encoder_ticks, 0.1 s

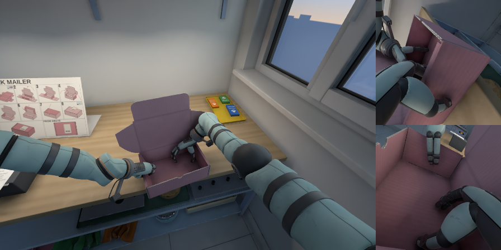R joints 75 7 -9 11 95 -100 -45, 566 -52 815, -30 5 -95, 11 99 2, 61, tips 15 4 104, 18 75 105, 5 79 103. L joints 98 51 -121 108 17 -22 68, 498 107 836, 35 10 -93, -30 95 -1, 13, tips 14 -26 103, 17 -52 104, 4 -52 104. Torso joints 244. Base. Head -7 33. Camera 143 -9 1380, 76 -10 -64, -12 -99 2
2904,2131,1942,2171,3124,915,1531,61,15,4,104,18,75,105,5,79,103,3163,2631,673,3273,2246,1796,2817,13,14,-26,103,17,-52,104,4,-52,104,244,0,0,2048,1969,2424

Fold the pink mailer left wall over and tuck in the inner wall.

2900,2131,1940,2169,3121,915,1530,59,13,4,105,18,75,105,4,77,105,3152,2614,677,3261,2246,1776,2818,0,14,-45,95,17,-42,101,4,-49,102,243,0,0,2048,1969,2424
